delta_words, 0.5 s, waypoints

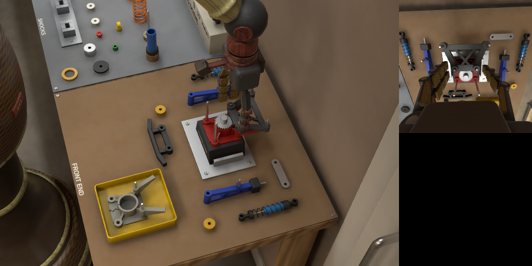R 105 1076 824, 1 100 0, 31 0 -95, 83. Camera 1191, 2 82 58, 100 -2 0

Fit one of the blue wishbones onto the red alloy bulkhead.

R left 2 up 38 near 16 tipaway 0 close 40
